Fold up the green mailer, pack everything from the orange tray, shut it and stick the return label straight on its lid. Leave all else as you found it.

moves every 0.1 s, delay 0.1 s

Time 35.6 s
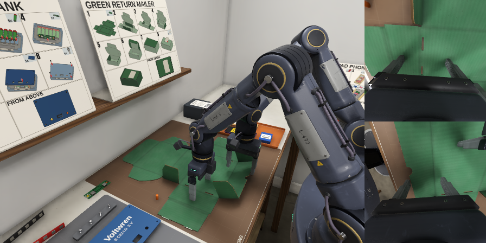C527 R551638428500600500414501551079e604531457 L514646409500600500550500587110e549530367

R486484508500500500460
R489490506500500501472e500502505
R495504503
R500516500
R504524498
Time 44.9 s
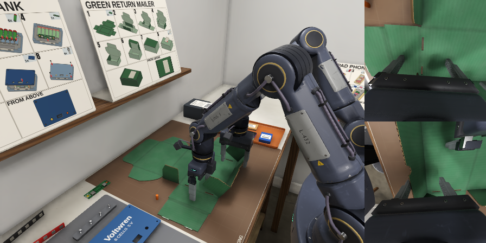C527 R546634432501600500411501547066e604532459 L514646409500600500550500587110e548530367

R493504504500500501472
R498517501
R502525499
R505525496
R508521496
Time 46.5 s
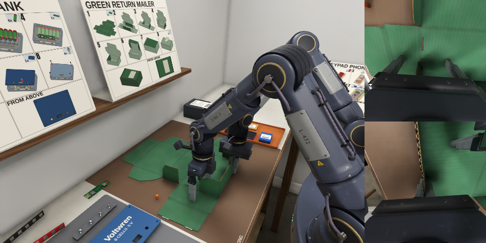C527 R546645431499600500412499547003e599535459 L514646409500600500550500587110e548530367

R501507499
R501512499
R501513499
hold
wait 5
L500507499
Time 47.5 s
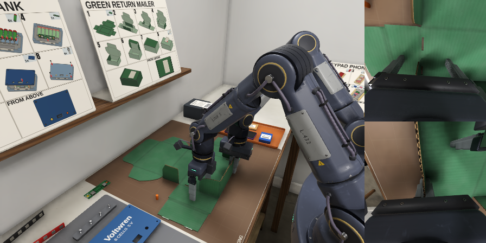C527 R546645431498600500412498547003e599535459 L514646409499600500550500587110e548530367

L499502500
L499496500
L496491500500503500500
L485483502500515500500
L473480505500527500500
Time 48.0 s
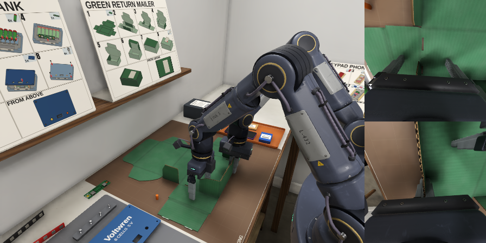C527 R546645431499600500412499547003e599535459 L513643409500600500553500585110e548530365

L470486507500533500500
L473495508500535500470
L476500509500536500500
L477501509501535500500
L476501509501535500500
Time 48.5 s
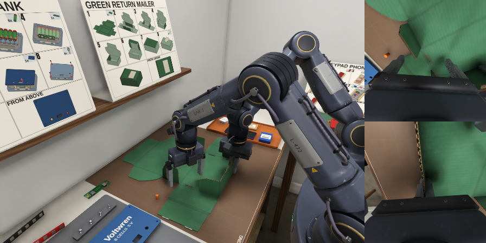C527 R546645431499600500411499547003e599535459 L499639413500600500592500539101e538537363

L477501508500534500500
L481500507500535501500
L487500506500535501500
L491500504500535500500
L494500503500533500500
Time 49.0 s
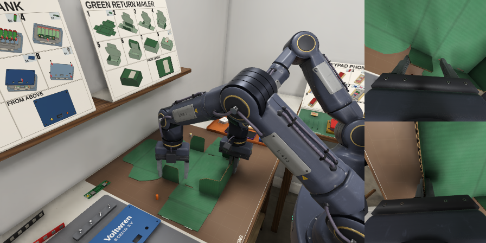C527 R546645431499600500411499547003e599535459 L489639417500600500597500477080e530544363

L500500500501520500500
L505499497501508500500
L508494495
L509489495
L514485494
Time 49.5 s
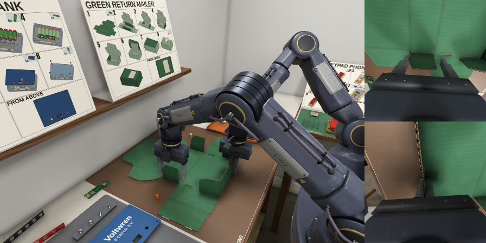C527 R546645431499600500411499547003e599535459 L489637417500600501589501453081e531542359

L518483492
L522483490
R501513500500501499500 L523485489
L517493491
L510499495
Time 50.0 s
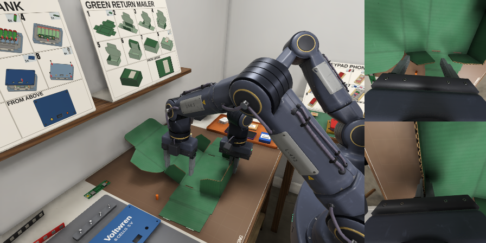C527 R546645431499600500411499546003e599535459 L496629413498600502589502454081e536535354

hold
L504503498
hold
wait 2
L505503497498498498475
L507503495
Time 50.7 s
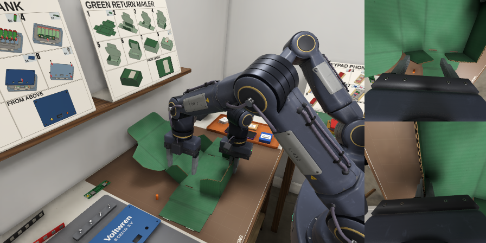C527 R546645431499600500411499546003e599535459 L498628413499600501589502454081e537534353

L514500492498498497500
L522498489498499495500
L525499488498499494500
L524504488497500495500
L521507490498500496500
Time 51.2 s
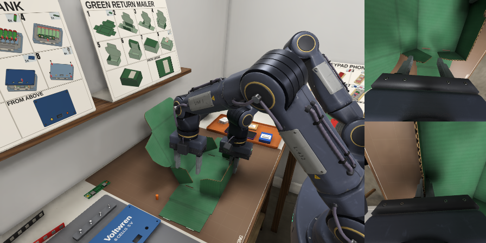C527 R546645431499600500411499546003e599535459 L505626408502600499590498455056e540530350

L519508491
L516507492499499497500
L513506494499499499500
L508507498500500502500
L505508500502500504500
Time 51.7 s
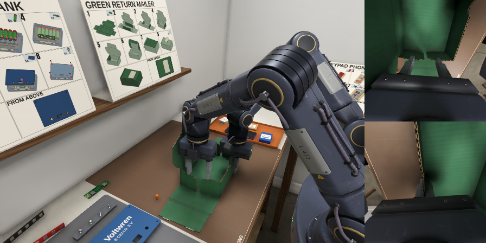C527 R546645431499600500411499546003e599535459 L512629405504600498589495456056e541529348

L504509501
L503510500500500500500
L503511499
hold
hold
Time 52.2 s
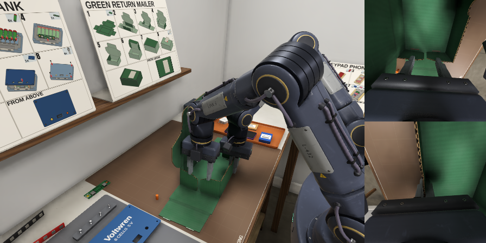C527 R546645431500600499411500546003e599535460 L512629406500600500589500455055e543527348

R500508501
R500503501500501500527
R500502502
hold
hold
hold
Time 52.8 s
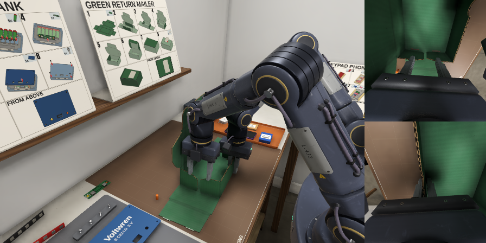C527 R546645432500600499411501546017e599536460 L512629406500600500589500455054e543527347

R501499499
R500495499
R500474500
R500453502501501500500
R502449511501508500500
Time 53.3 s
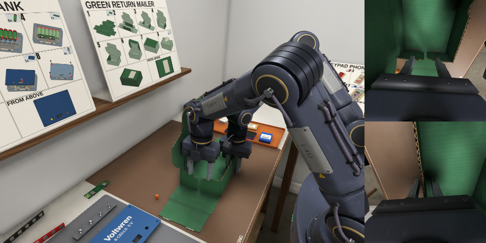C527 R546639432500600499412500547030e604532459 L512629406500600500589500455055e543527347

R504460522500516500470 L503510499500499499509
R506479536499526500500
R507492547500534500500
R507499553500538499500
R507500553500538500500
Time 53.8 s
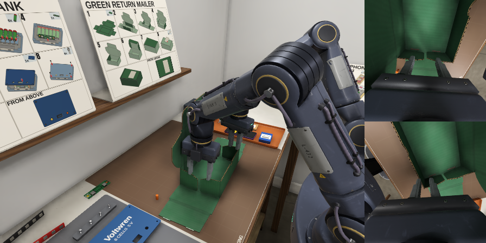C527 R548625446500600500433500574014e615527460 L512629406500600501590500455055e543527347

R507502551500537500500
R508503552500537500500
R508507551500537500500e503506511
R508512551501537500500
R508515550501537500500
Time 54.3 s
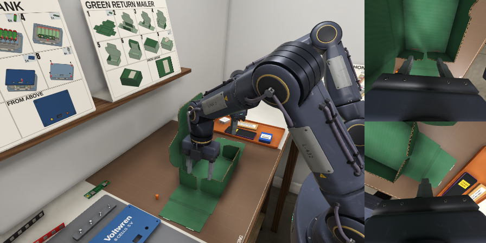C527 R553627476500600499501501600000e619529465 L512629406500600501590501456062e543527347

R507516547500536500500
R505523532500525500500
R503529516501512500500
R501521505
hold
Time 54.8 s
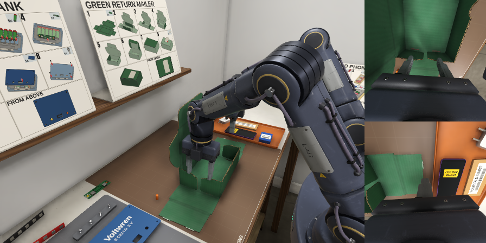C527 R556639493500600500544500590000e615534470 L512629406499600501590501456062e543527347

R500500500500500500500
hold
hold
hold
Re505503507
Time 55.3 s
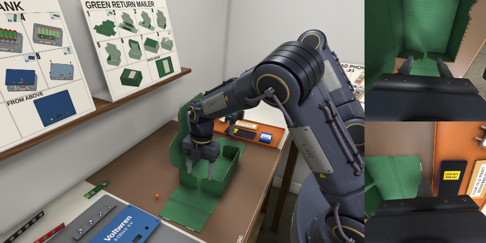C527 R556639493500600500544500590000e614534470 L512629406500600501590501456062e543527347

Re509507513
Re511509515
R500500499e511510515
Re510510515
Re510510514
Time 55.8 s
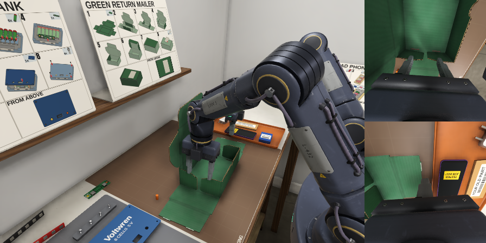C527 R556639493500600500544500590000e620538477 L512629406500600501590501456062e543527347

hold
hold
hold
R503508499
R505517498500501500500
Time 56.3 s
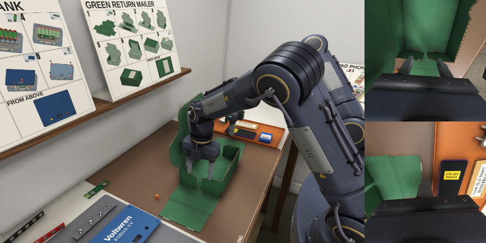C527 R556640493500600500544500590000e621540479 L512629406500600501590501456062e543527347

R505517499
R503511500
R501506500
R500504498
R498502496
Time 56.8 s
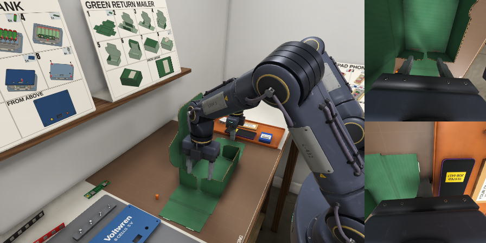C527 R557646493500600500545500589000e620542481 L512629406500600501590501456062e543527347

R497500493
R497498493
R498495495
R498490494e504498500
R497485493
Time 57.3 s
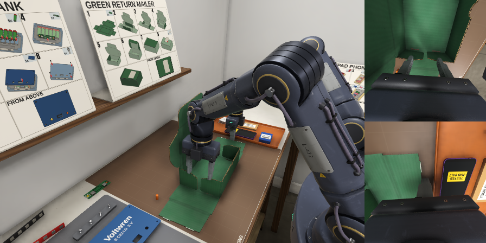C527 R557645492500600501545499589000e620541480 L512629406499600500590501456062e543527347

R496479490
R494475487
R491473481
R490475480
R497489495
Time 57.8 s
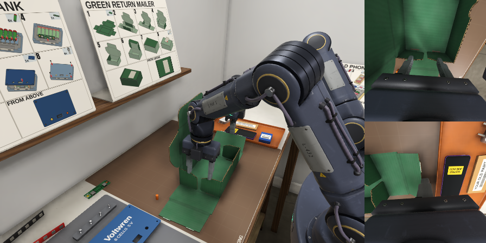C527 R554633487501600501545499589000e622536476 L512629406499600501590501456062e543527347

R506505513
R510521521
R509529517
R504525505
R499513495
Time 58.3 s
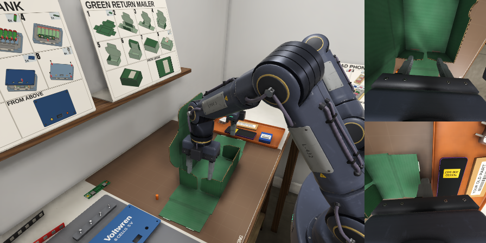C527 R557642493500600500545500589000e621540480 L512629406500600501590501456062e543527347

R495497489
R493484487
R491476482
R488474476
R485480469e497494492
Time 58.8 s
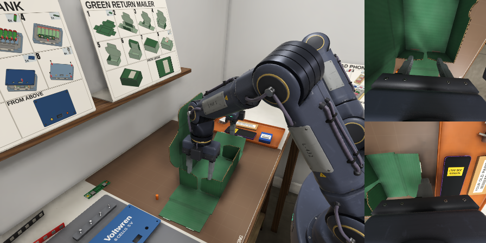C527 R555635488501600501545499589000e621537476 L512629406499600500590501456062e543527347

R483485465499500501517
R484486468
R489480476499500501539
R489477477
R488479474500500500540
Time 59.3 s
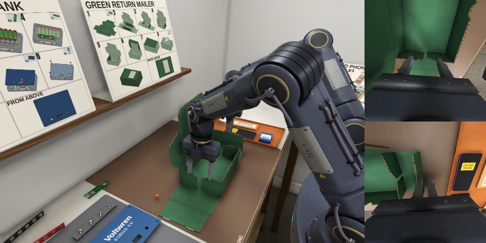C527 R548625474500600500545500589027e619534472 L512629406500600501590501456062e543527347

R485486468500500500535
R483495464500500500525
R481508460
R481517461500500501485
R485517475502500505500
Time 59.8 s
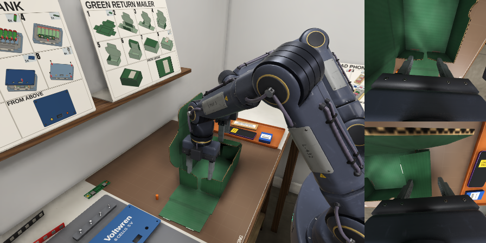C527 R538625456500600500545500589066e609534467 L512629406500600501590501456062e543527347

R490512491504500508500
R493506498505500510500
R492503497505500511500e505495497
R491503497505500512500
R492503500506500511500
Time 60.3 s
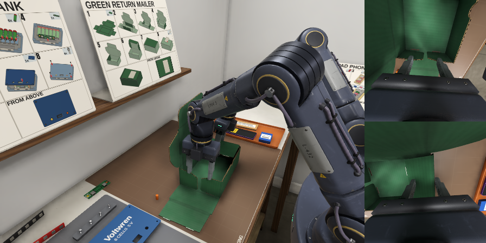C527 R533629453483598508545500589051e609532464 L512629406500600501590501456062e543527347

R493506503506500512500
R493510504507500513493
R493513504507500514500
R493514504507500513481
R494515505506500512500
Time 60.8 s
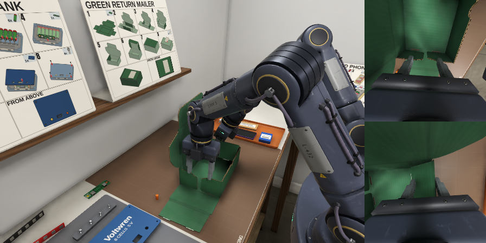C527 R530634455462590520545499589048e609529459 L512629406500600501590501456062e543527347

R496515505505500511473
R497516500502499507500
R500515500500500502476
R501513502
R501512501
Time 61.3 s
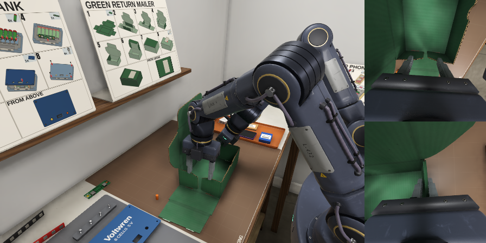C527 R530637459452584524545500589012e607528456 L513629406499600501590501456063e543527348

R502512502
R502511503
R502510503
hold
R502510503
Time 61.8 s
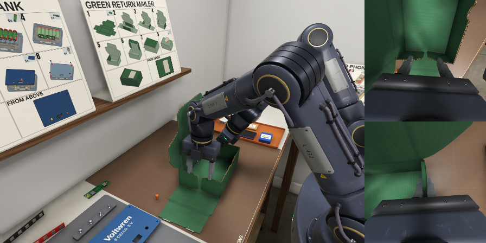C527 R530637459452584524545500589009e607528456 L513629406500600501590501456063e543527347

hold
hold
hold
hold
hold
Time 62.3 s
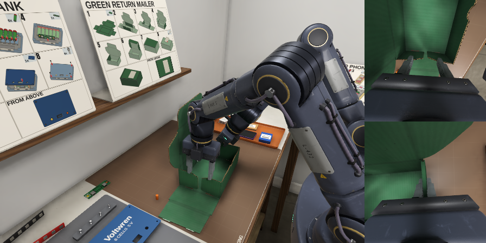C527 R530637459452584524545500589008e607528456 L513629406500600501590501456063e543527347

R502514503500501499508
R502519503
R502523503
R502527503
R502528503499501498500
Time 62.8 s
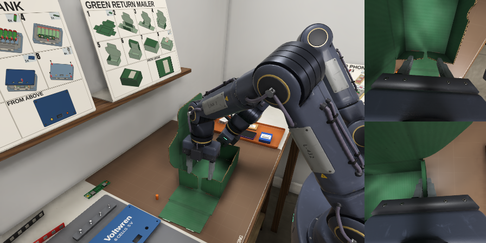C527 R530641459452584524545500589009e605530456 L513629406500600501590501456063e543527347

R500518504
R500514504500501500508
hold
hold
hold
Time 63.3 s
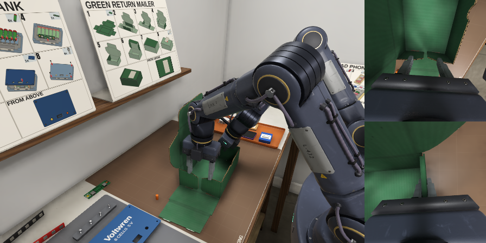C527 R531643459454585523544500590010e603530456 L513629406500600501590501456062e543527347

hold
L503509500
R499509504 L504506503
L505505506
R499508504 L506504507
L504498505
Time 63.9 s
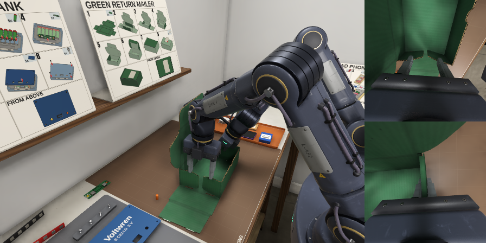C527 R531643459454586523545501589010e604530456 L514629407500600500590500456063e543527348

L501492501500498500460
L494489488500486500460
L488491475500473500460
L485494468500466500500
L485496468500465500500
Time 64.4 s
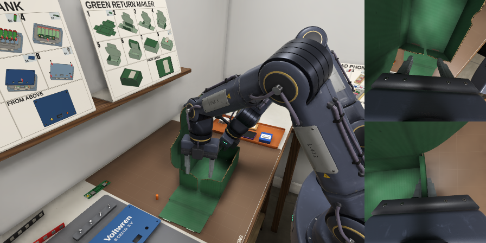C527 R531643459454586523545501589010e604530456 L510625400500600500599500485049e546525344

L484498468500464500460
L485501469500464500465
L486504469499464500500
L485507469499464500500
L485510469500465500500
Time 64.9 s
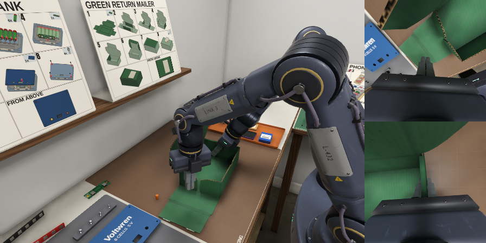C527 R531643459454586523545501589010e604530456 L502626384500600500587500549000e548523339

L486512469500465500500
L487513471500466500500
L487515473500468500500
L491522481500478500500
L495528490499489500500
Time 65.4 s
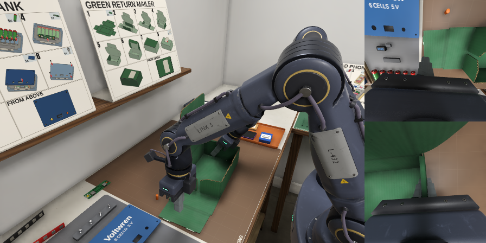C527 R531643459454586523545501589010e604530456 L495634369500600501548499588000e545525338

L499520497
hold
L501500500
hold
hold
hold
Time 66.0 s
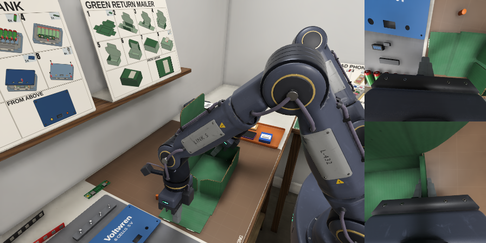C527 R531643459454586523545500589010e604530456 L494639369500600500545500589000e543526340

L500500501
L500500502
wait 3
L501500500
Le497502490
Le493504482
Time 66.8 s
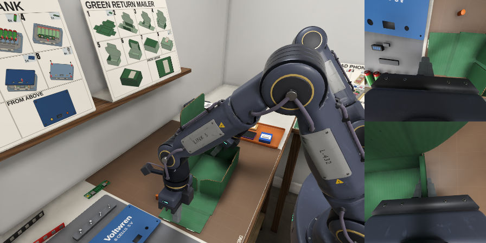C527 R531643459454586523545501589010e604530456 L494639369500600500545500589000e542527339

Le492505479
R499508504501501502500 Le492505479
Le492507479
Le493507480
Le492508481
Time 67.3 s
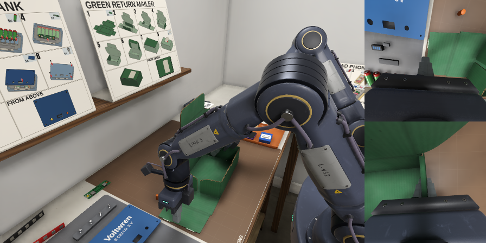C527 R531643459454586523545501589010e604530456 L494639369500600500545500589000e538529330

Le492509480
Le492510480
Le492511481
Le492512481
hold
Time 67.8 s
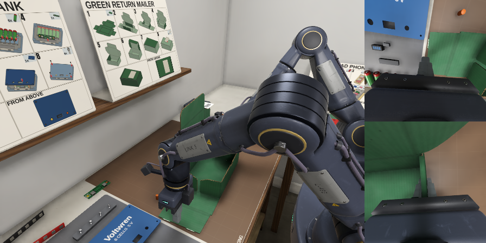C527 R531643459454586523545501589010e604530456 L494639369500600500545500589000e534534320

hold
hold
hold
L500509497
L499517495500499500500
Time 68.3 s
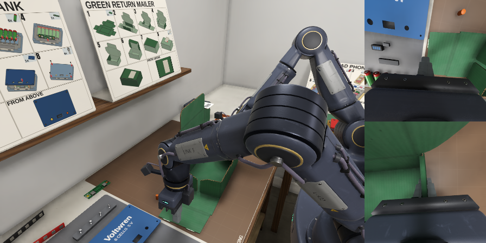C527 R531643459454586523545500590010e604530456 L494639369500600500545500589000e533536318

L500517495e492508497
L500511498
L500506500
L501504501
L502502504
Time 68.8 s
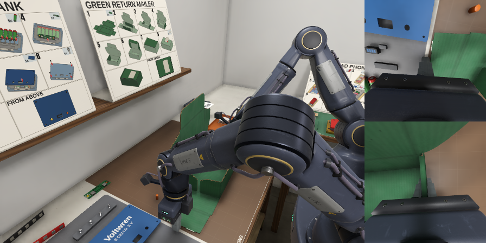C527 R531643459454586522545501589010e604530456 L494646367500600500545500590000e529539317

L503500506
L503498506
L502496504
L502490504
L503485505
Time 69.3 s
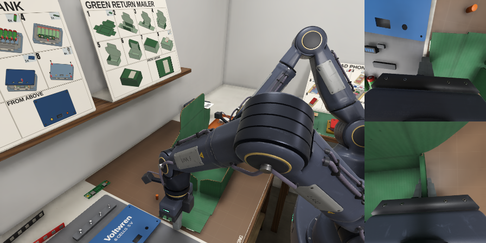C527 R531643459454586523545500589010e604530457 L494645368500600499544501590000e530539318

L504479508
L506475512501500500500
L509473518
L510475520
L502489504
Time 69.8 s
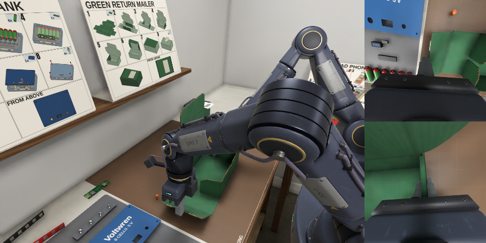C527 R531643459454586523544499590010e603530456 L497633373500600499544501590000e535534319

L493504486
L490520479
L492529483
L498526494
L502514503
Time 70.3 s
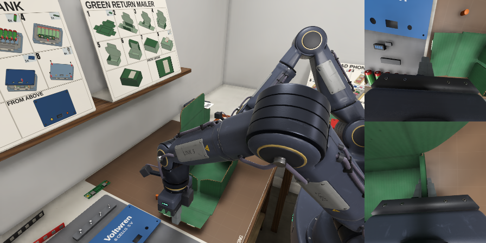C527 R531643459454586522545500590010e604530457 L494642367501600500544500590000e532537317

L505497510e499501502
L507484513e504496501
L509477517
L512475523
L515480530
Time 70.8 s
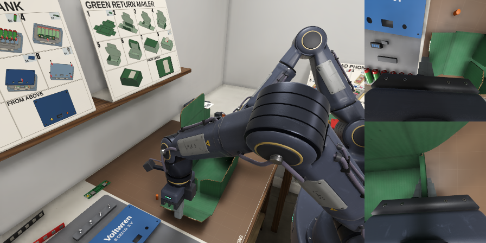C527 R531643459454586523545500589010e604530457 L497634373500600499544501590000e534534319

L517486534501500500517
L516486533
L514485527501501499539
L512483523
L512480526501500500540
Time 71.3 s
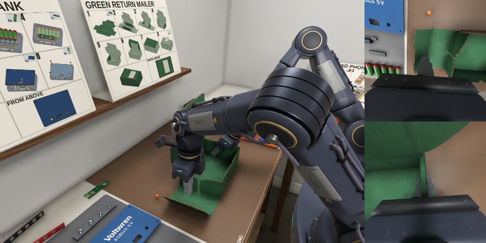C527 R531643459454586523544500590010e604530456 L504625386500600499545501589008e536532325

R499508505 L515486531501500500540
L517495536500500500540
L519508540500500500529e488509526
L518516540e486512529
L511517527502500504485e493507519
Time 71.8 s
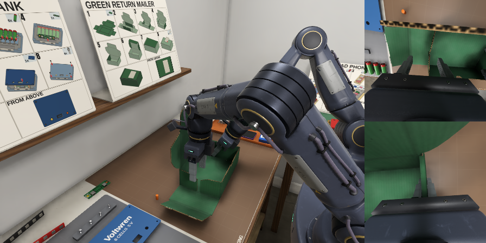C527 R531643459454586523544500590010e604530456 L512625405500600500545500589065e532534336

L502512514504500509500
L497506507506500511500
L496502508506500511500
L496502508506500511500
L496503506505500511500
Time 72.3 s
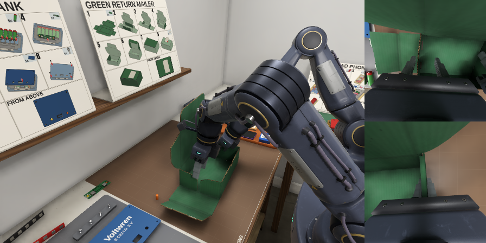C527 R531643459454586523544500590010e603530456 L512629410482598509545500590050e535532339

L494506504505500512500
L493509504506500513494
L493512503507500513500
L493513503506500513482
L493514502506500512500
